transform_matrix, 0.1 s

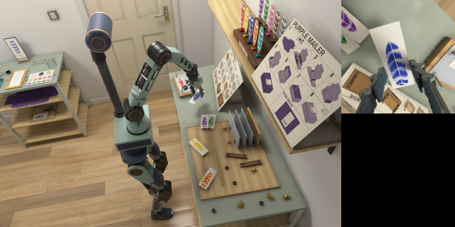R 438 264 134, 15 19 -97, -77 64 1, 50. Base. Camera 222 -1045 1399, 0 68 -73, 98 -14 -12
matrix: -0.623 -0.767 0.150 0.438 -0.742 0.641 0.194 0.264 -0.245 0.009 -0.969 0.134; gripper: 0.050
base: 0.000 0.000 0.000

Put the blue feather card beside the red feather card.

matrix: -0.485 -0.867 0.114 0.432 -0.839 0.498 0.217 0.326 -0.245 0.009 -0.969 0.138; gripper: 0.045
